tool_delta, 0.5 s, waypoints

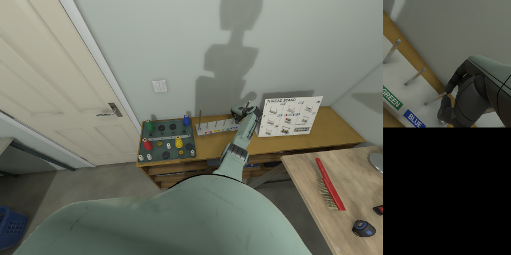R 342 773 662, 13 98 17, -34 -12 93, 3, tips 23 38 129, 25 67 131, 8 54 76, -13 52 68. Base. Head 24 54. Camera 865, 0 81 59, 100 0 0

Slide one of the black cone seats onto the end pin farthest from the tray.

R541493449505503510528t497480507i497524501m500498512r500498511 B500500500
